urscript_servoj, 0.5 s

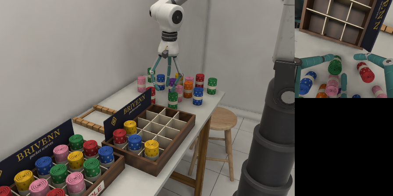R joints 93 44 -119 108 -100 63 -101, 436 -153 122, 5 0 -100, 98 -21 5, 54, tips 0 -33 199, 29 17 200, -28 17 200. Torso joints 490. Base. Camera 28 640 531, 48 -75 -46, -85 -53 -2
servoj([1.6174, 0.7716, -2.0733, 1.8906, -1.7537, 1.0952, -1.7667])
rq_move(177)
set_thumb([0.000, -0.033, 0.199])
set_index([0.029, 0.017, 0.200])
set_middle([-0.028, 0.017, 0.200])
set_torso([0.490])
set_base([0.000, 0.000, 0.0000])

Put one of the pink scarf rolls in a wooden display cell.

servoj([1.6158, 1.0213, -2.1166, 1.8233, -1.6896, 1.0742, -2.0658])
rq_move(176)
set_thumb([0.000, -0.033, 0.200])
set_index([0.029, 0.017, 0.199])
set_middle([-0.029, 0.017, 0.199])
set_base([0.000, 0.000, 0.0001])
